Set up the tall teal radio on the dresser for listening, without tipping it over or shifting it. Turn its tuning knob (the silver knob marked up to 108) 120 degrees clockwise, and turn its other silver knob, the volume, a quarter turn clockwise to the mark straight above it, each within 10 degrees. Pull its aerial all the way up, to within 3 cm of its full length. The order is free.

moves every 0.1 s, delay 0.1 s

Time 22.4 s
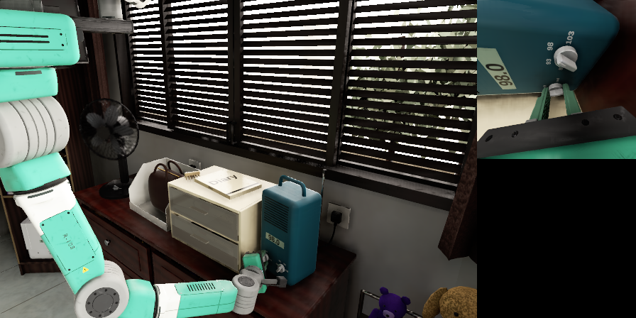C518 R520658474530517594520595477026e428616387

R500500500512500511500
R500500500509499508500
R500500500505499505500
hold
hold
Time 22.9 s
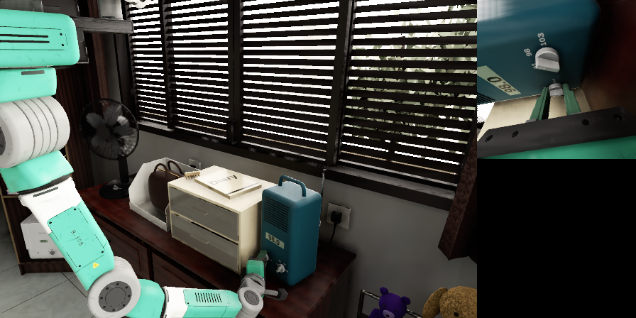C518 R520658474528503596504600496026e433614388

R500500500499500500516
hold
hold
hold
R500500499
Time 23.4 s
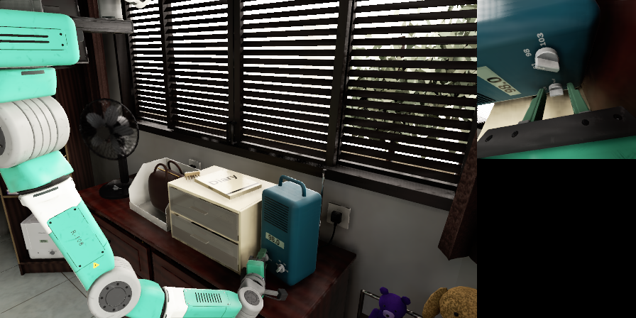C518 R520658474528503596504600496042e433614388

R498500493
R495498487
R493489480497499497500
R494478479494498492500
R497466483490497488500e477506494
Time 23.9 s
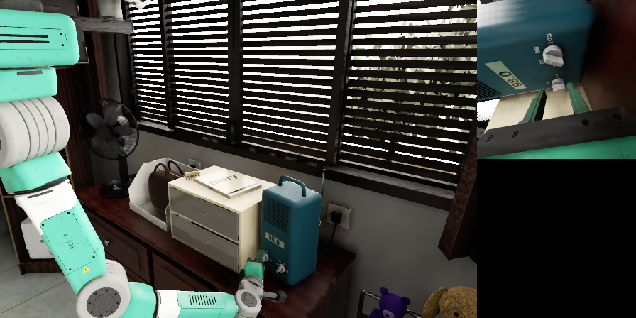C518 R518653467527506596508599492042e426617386

R500460489488496486500e483504496
R502456491487495484500
R502456491487495484500
R502457491488495484500
R502458491488496484500
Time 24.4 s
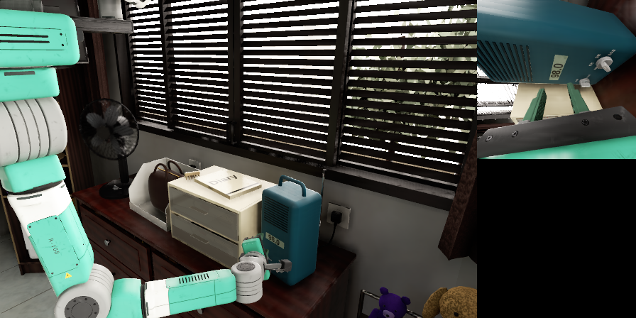C518 R518635463524519595531591474042e420618385

R502458491488496484500
R502458491487495484500
R503458492487495484500
R505458492487496484500
R505459494487496485500e520494495
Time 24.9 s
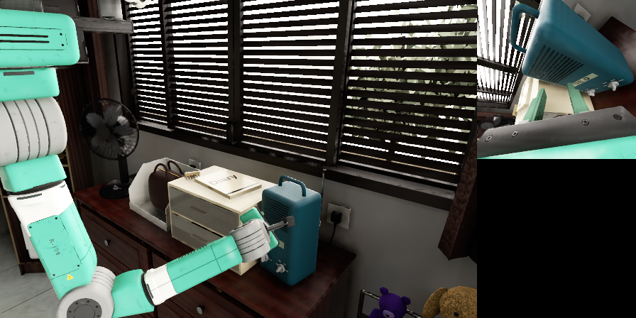C518 R519615458524533591556572459042e424617382

R507458494486496485500e523493505
R510458497486497486500e526492513
R513459498485498486500e529490515
R518460500484499487500e534487518
R523461503483501487500e539483520
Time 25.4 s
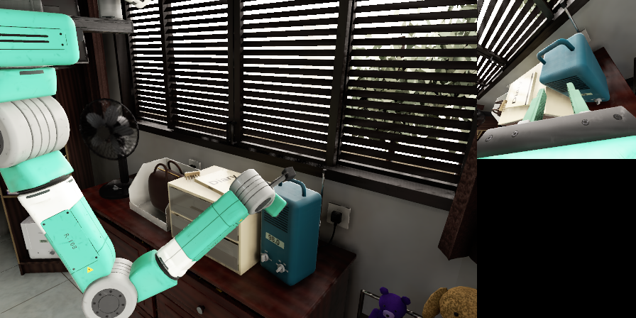C518 R525593456530550581574541447042e439612386

R529464509483503489500e541479526
R535469514482506491500e542474531
R543476521482509494500e541469541
R548484526483511497500e536467546
R548489528484512498500e531464547
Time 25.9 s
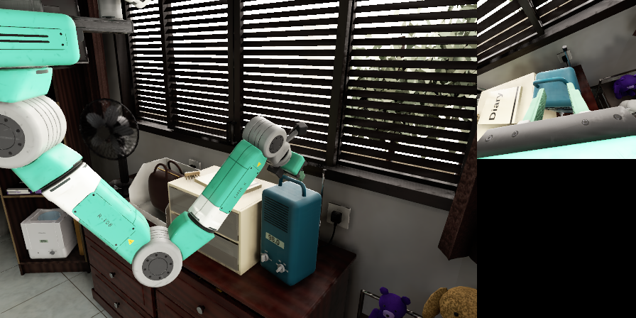C518 R543579463545566560572514432042e459599403

R545491526486512499500e525464543
R535493519489510499500e518470533
R524496512492507499500e511480522
R512499505
hold
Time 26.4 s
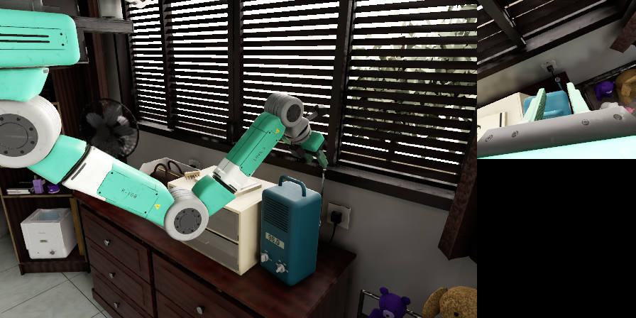C518 R558576472552574542562501422042e467586417

hold
hold
hold
R504505502e497500505
R507510504e495500510
R511517508e494500514
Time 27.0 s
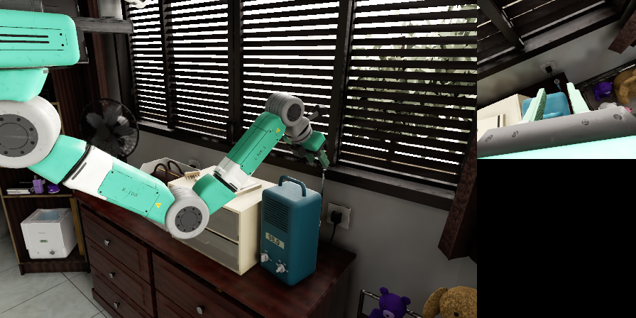C518 R559577472552574542562500421042e466586419

R513520509499500499495e494499514
R512519509e495498514
R510515508e495497513
R508512506e498498509
R507509505
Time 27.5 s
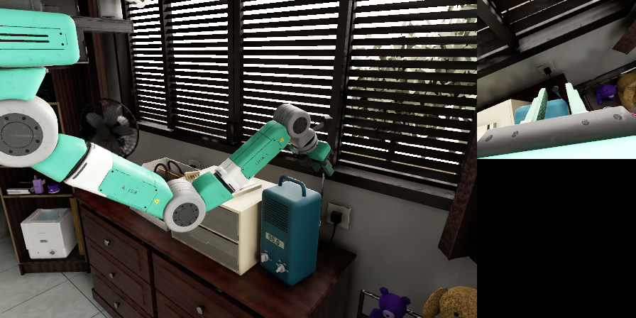C518 R565585476553574541562500421037e464585425

R504506503
R501502501500500500497
hold
R500500500500500500475
hold
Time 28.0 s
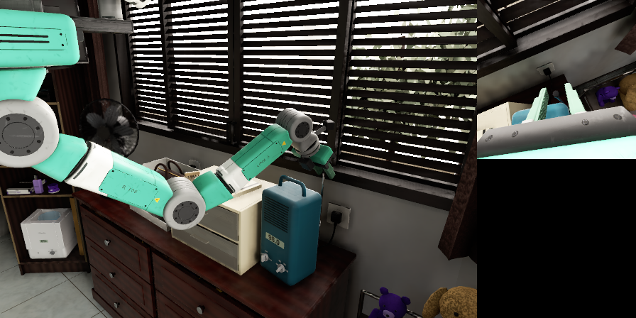C518 R566587477553574541562500421034e464585425

hold
hold
R500499500
R500492500
R500483500
R500468500e507485510
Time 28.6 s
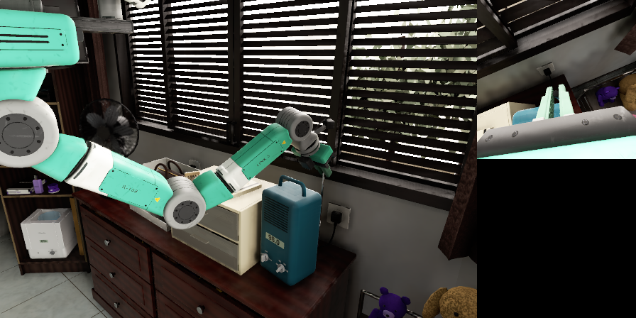C518 R566585477553574541562500421011e465583426

R500457500e508478515
R500451501
R500450501e510472515
R500456500e508473516
R500464500
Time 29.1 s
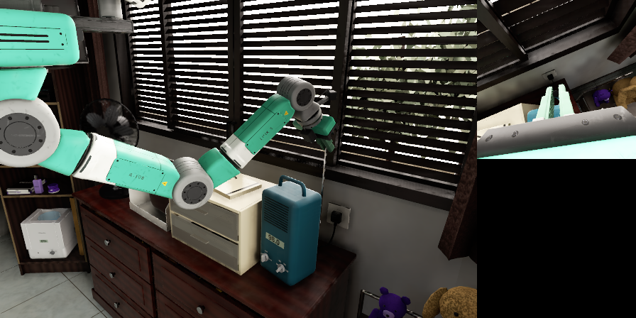C518 R566563478553574541562500421011e469572433

R500474500
R500482500
R500491500
R500496500
hold
